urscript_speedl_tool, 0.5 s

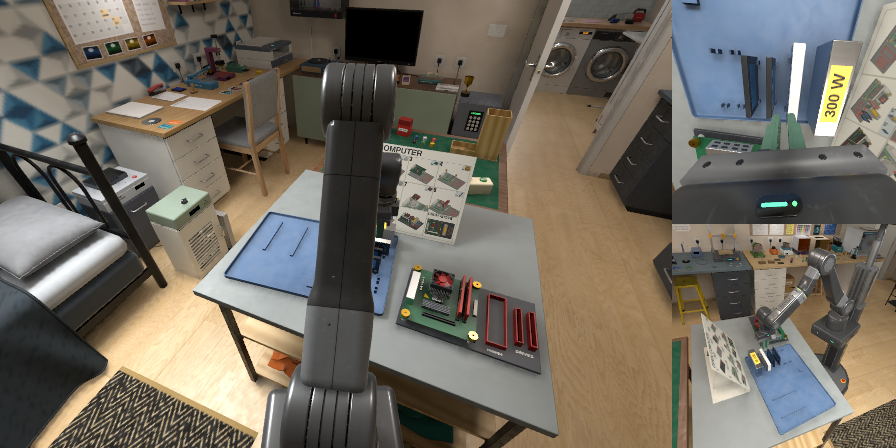R 133 625 686, 1 100 0, 14 0 99, 10. Base. Camera 744, 0 65 76, 100 0 0

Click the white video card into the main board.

speedl(in_tool([0.055, 0.032, 0.044, 0.01, -0.01, 0.28]), a=5)
rq_move(232)
set_base([0.000, 0.000, 0.000])
